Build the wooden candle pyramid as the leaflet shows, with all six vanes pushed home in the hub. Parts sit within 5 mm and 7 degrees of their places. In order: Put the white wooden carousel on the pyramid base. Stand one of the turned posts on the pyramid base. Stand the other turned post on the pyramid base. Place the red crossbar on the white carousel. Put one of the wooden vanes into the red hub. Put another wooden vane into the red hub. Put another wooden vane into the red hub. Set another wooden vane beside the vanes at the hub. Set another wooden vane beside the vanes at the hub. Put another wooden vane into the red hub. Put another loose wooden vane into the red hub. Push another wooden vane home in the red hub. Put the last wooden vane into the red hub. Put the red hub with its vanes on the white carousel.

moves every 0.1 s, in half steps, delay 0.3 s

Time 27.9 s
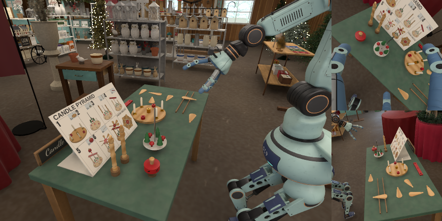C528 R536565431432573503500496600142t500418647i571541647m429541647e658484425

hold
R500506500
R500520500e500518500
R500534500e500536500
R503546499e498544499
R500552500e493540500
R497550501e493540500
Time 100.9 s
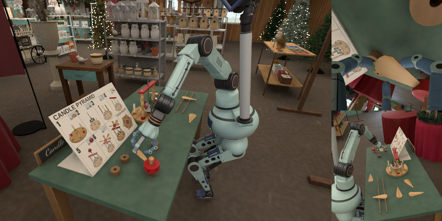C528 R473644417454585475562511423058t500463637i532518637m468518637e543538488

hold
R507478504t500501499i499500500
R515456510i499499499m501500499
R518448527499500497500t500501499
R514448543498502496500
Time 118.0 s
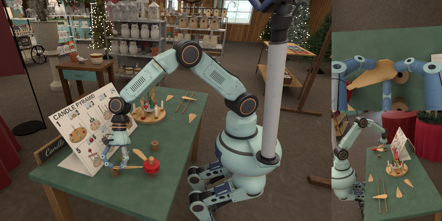C528 R456643389500585447435540565042t500469634i520512634m473516635e522538442

R507490500505500511500
R510488499505500511500
R510488499505500511500t500522487i493497497
hold
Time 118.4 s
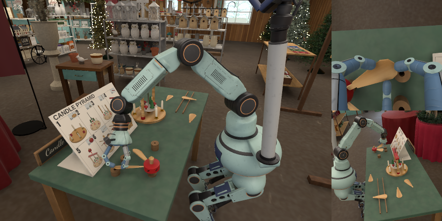C528 R457643390499586448435538565042t500469634i520512634m473516635e524536442

Rt500523486
hold
hold
R504500505498506499500
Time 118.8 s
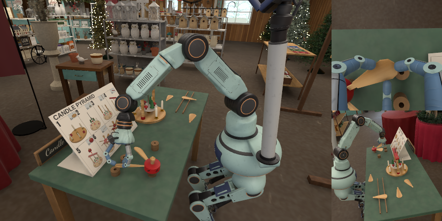C528 R458640390492587451432531567042t500469634i520512635m473517635e528532442

R505502511497510501500
R509502508
R514502504
R513504502
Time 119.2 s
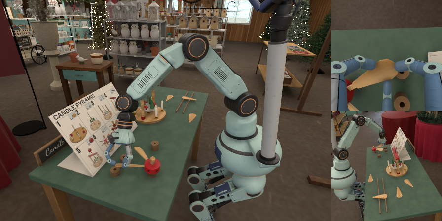C528 R458640390491586451434532568042t500469634i521512635m473517635e528532442

R516504501
R518504502i491495495m524474474
R516502501t500516491i473483473m526486479
R517504499499500497500t500504501i471482472m510504502
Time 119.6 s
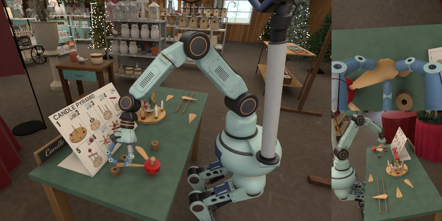C528 R460641391489586450435532569042t500470634i523514636m473517635e529530443

R519504501t500507500i471482473m511502502
R502500501500500500500t500509497i477486482m511499500
Rm510495494
Rt500510496i477486483m512491491
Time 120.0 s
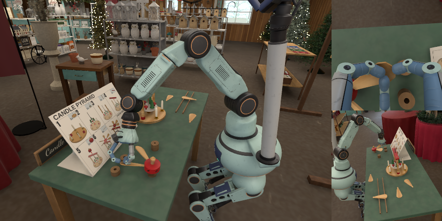C528 R461641391489586450436532570010t500488625i516510630m492500619e530529443

R513502499t500510496i478487483m512490490
Rt500511495i477487482m512490489
Ri476487480m513489487
Rt500508495i479489484m509491490
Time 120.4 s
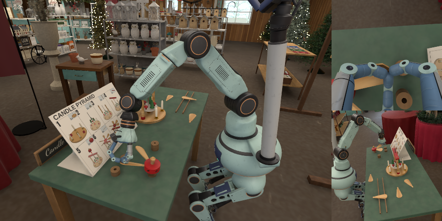C528 R459640392488586450436531570001t500493626i512506630m498505625e530530443

Rt500503498i483491489m505494495
Rt500499500i488494493m500497498
Rt500495502i492497497m495500502
Rt500494503i495498497m493502503
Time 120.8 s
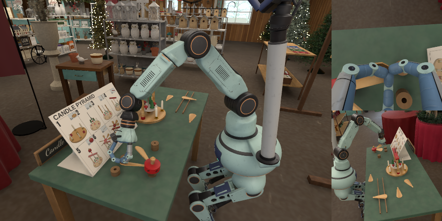C528 R459640392488586450436531570000t500494628i512506632m499505627e530529443

hold
Rt500503499i487493491m502498498
R506502499t500512492i478487481m513491488
Rt500517486i471483470m520487479
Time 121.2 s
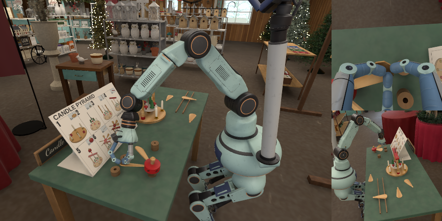C528 R460640392488586450436531570008t500489631i514508635m494505629e530529443

Rt500513490i473484472m516489484
Rt500508495i477487479m511490489
Rt500503498i481493485m505493495
R516498501t500500499i484494488m504496497
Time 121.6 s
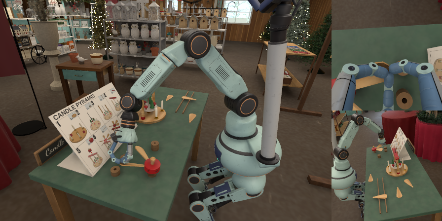C528 R460640392488586450436531570001t500494628i512506634m498505627e530529443

R519480508504500498500t500492503i492499494m495502502
R523460523508502498500t500478507i507507500m481511508
R529452550516506501500t500473507i519514504m473515509
R533458577524510504500t500476506i521514506m475511507
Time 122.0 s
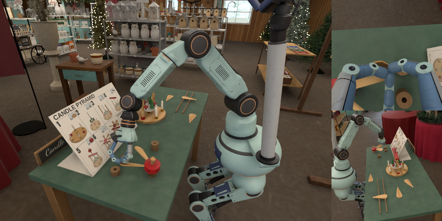C528 R460639392488586451436531570001t500494628i513504634m500506627e530529443

R540476592527512503500t500487503m484505503
R543490598527512503500t500495501
R543498601527512503500m497500500
R542500600525512502500t500501500
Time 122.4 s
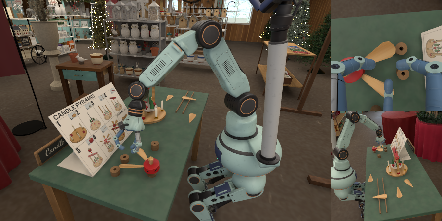C528 R467631405484592463439520577048t500466636i526515636m474519636e540521446

R542500603522512503500m500499500
R542502603521510504500
R543502601519510503500t500501500
R543502601518512502500m500499500
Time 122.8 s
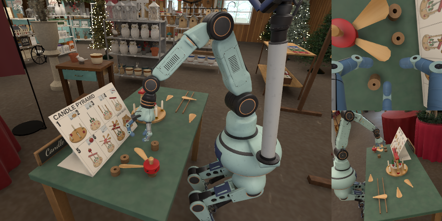C528 R475630424480596479445506583055t500464636i530517636m469519636e552513451

R544502604515512503500
R544502604513510502500
R543500605510510499500
R542502603508510498500
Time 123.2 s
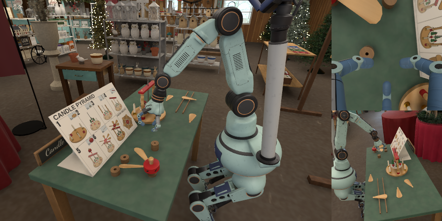C528 R484630446476597494452493587054t500465636i530517636m470518636e561509455

R544502604508510498500
R544502606508510498500
R543502605507510497500
R543502605508510496500
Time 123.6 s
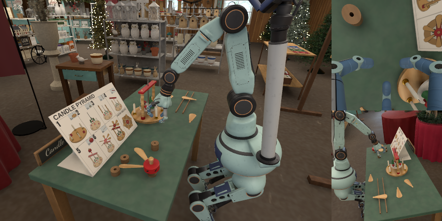C528 R494631471475597503459487590053t500465636i530517636m469518636e568507457

R543502605508510496500
R543504605507510497500
R543506605507510497500
R543508605508510496500
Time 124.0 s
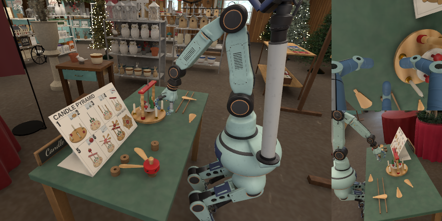C528 R502631491476597508464484592053t500465636i530517636m469518636e570506459

R543508605506510494500
R543508605503510495500
R543510605502510494500
R543512605502510494500
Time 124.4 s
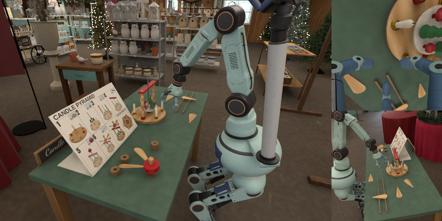C528 R513632516479597514471480594053t500465636i530517636m469518636e567507463

R544514604497510493500
R544514604496510492500
R541514604494510491500
R541512604493508493500
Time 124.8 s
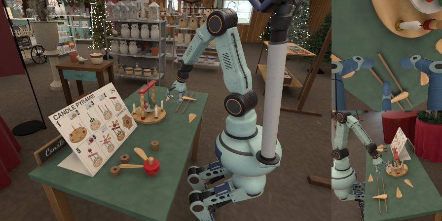C528 R522634538484598515477481596053t500465636i530517636m469518636e562511474

R542512603491508492500
R542514603491510492500
R541514601491510492500
R542514600491508492500
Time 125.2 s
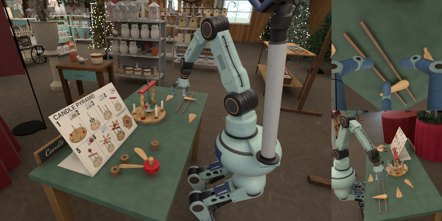C528 R531637561490599510483489598053t500465636i530517636m469518636e559517490

R539512593491508492500
R533512577493506493500
R522518553496504495500
R512524529
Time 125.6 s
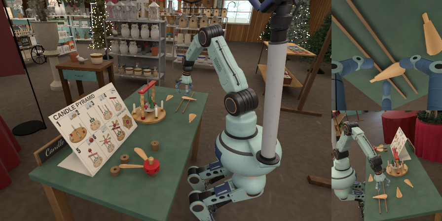C528 R540640582497600502489498599053t500465636i530517636m469518636e560528508

R504528512
R501528503
R498518499
hold
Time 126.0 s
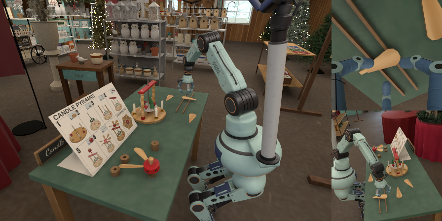C528 R544644592500600499491501600053t500465636i530517636m469518636e561537519

hold
R500502500
R496510502499502497500
R492520504
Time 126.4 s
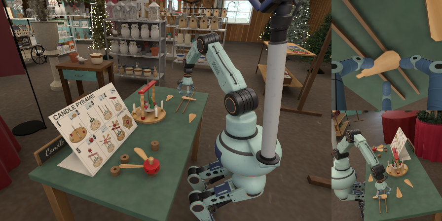C528 R544647592500600499491501600053t500465636i530517636m469518636e561539521

R491526503
R493526503
R496522502
R499518502t500502498i498499497m503498497
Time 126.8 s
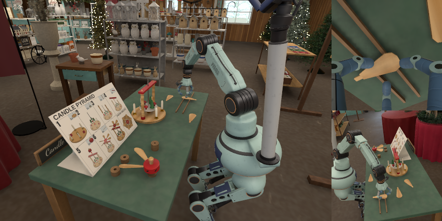C528 R543650593501600499492501600053t500465636i530517636m469518636e560541522

R500514500499500497500t500503498i498499499m503498499
R501510498t500508497i490494496m511494496
R500504500500500500500t500501498i499500498m501500498
Rt500502499i495497497m505497497
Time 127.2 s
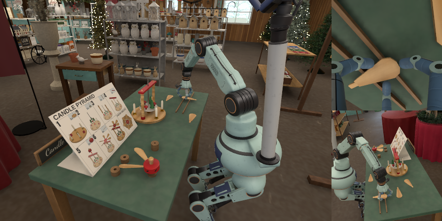C528 R543654593501600499492501600053t500466636i529517636m470517636e559544523

Rt500507497i489494494m511493494
Rt500514496i483490491m518489491
Rt500520491i476486485m524486485
hold
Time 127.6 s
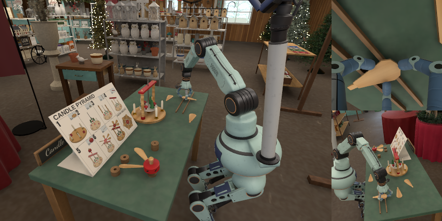C528 R543656593502600499492501600047t500468634i527516633m473516633e558544524

Rt500515493i482489489m520487487
Rt500512495i485491492m517488490
Rt500509497i489493495m513490493
Rt500506498i493496497m509492495
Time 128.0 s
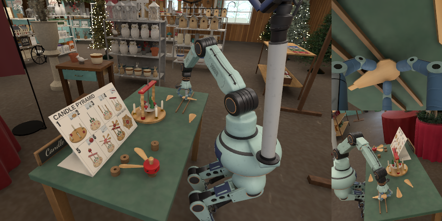C528 R543655593502600499492501600042t500470633i524514632m475515633e558544524

R500500500t500503499i497498499m505494497
R501480498t500500501i501501501m501497499
R499460494
R489454473503498502500m501497499
R477460448505496503500t500502499i500500499
R466466422508494506500t500508495i494496497m506495497
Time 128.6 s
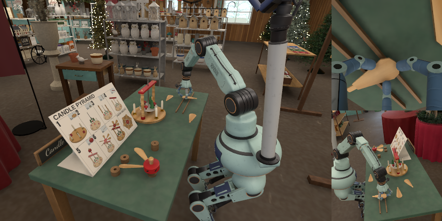C528 R543652593502600499492501600043t500469635i524514633m474515633e559543523

R458474407509494508500
R457476399509492508500
R457476399509492508500
R456476401511492509500
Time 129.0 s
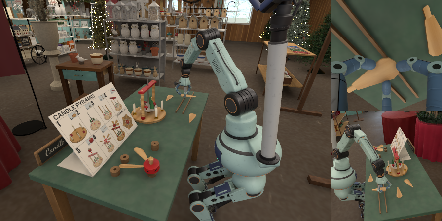C528 R537644580499600504489496599041t500470634i522513632m474515633e558532513

R456478401508492510500
R455478398508492510500
R456478401506494509500m505492497
R457478402504494508500
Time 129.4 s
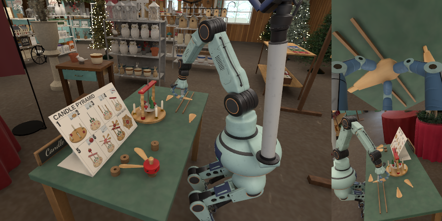C528 R529640561492599511484488598038t500471633i519511630m475517633e557520494

R457478402502492508500
R456480401500490507500
R454482400500492507500
R453486401497492505500
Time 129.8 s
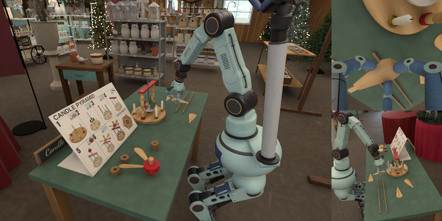C528 R518634537484597516480481596038t500471633i519511630m475517634e560512477

R454488400495492504500
R454492400493490503500
R454494400493490503500
R452498399492492504500
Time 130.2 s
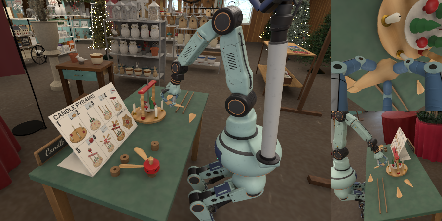C528 R508631515479597515475480595038t500471633i519511630m475517634e565508465

R452502399491492503500
R452504399492490502500
R451504400493490503500
R452504399493492503500
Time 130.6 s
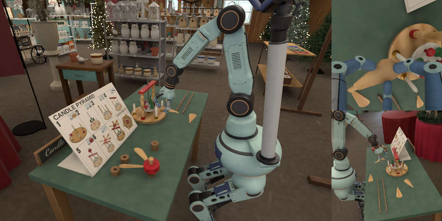C528 R498630493476597510469483594038t500471633i519511630m475517634e568507460

R454506400493492500500
R452506399491490499500
R452506399488490499500
R451506400487492498500
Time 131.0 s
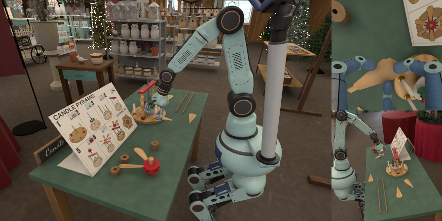C528 R488631471475597505463486592038t500471633i519511630m475517634e565508458

R451506400486490496500
R450506402484490492500
R450506402481490492500t500505498m505491496
R451506400479490491500
